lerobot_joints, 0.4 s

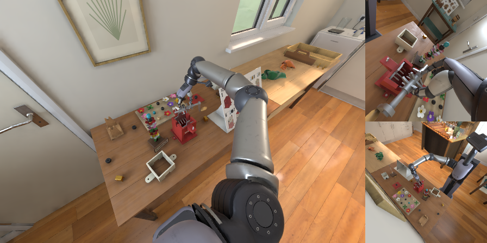R joints 109 57 62 58 -45 -87 -88, 514 -343 232, -6 -11 -99, 9 99 -12, 33, tips 13 7 105, 13 67 105, 5 38 53, -8 36 46. Torso joints 816. Base. Head -35 50. Camera 115 -47 685, 53 -37 -77, -57 -82 0
{"j1.pos": 109.3, "j2.pos": 57.3, "j3.pos": 61.9, "j4.pos": 58.4, "j5.pos": -44.7, "j6.pos": -87.0, "j7.pos": -87.5, "grip.pos": 41, "thumb_x.pos": 13.4, "thumb_y.pos": 7.2, "thumb_z.pos": 104.5, "index_x.pos": 13.2, "index_y.pos": 67.4, "index_z.pos": 105.3, "middle_x.pos": 5.2, "middle_y.pos": 37.7, "middle_z.pos": 52.9, "ring_x.pos": -8.3, "ring_y.pos": 36.0, "ring_z.pos": 46.4, "t1.pos": 816.5, "forward.pos": 0.0, "left.pos": 0.0, "turn_left.pos": 0.0, "pan.pos": -35.0, "tilt.pos": 49.9}

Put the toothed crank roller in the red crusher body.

{"j1.pos": 104.7, "j2.pos": 54.1, "j3.pos": 60.7, "j4.pos": 60.0, "j5.pos": -45.4, "j6.pos": -86.7, "j7.pos": -98.2, "grip.pos": 22, "thumb_x.pos": 15.2, "thumb_y.pos": 31.2, "thumb_z.pos": 100.5, "index_x.pos": 15.3, "index_y.pos": 43.4, "index_z.pos": 100.3, "middle_x.pos": 5.2, "middle_y.pos": 37.7, "middle_z.pos": 52.8, "ring_x.pos": -8.2, "ring_y.pos": 36.0, "ring_z.pos": 46.4, "t1.pos": 816.5, "forward.pos": 0.0, "left.pos": 0.0, "turn_left.pos": 0.0, "pan.pos": -34.9, "tilt.pos": 49.9}
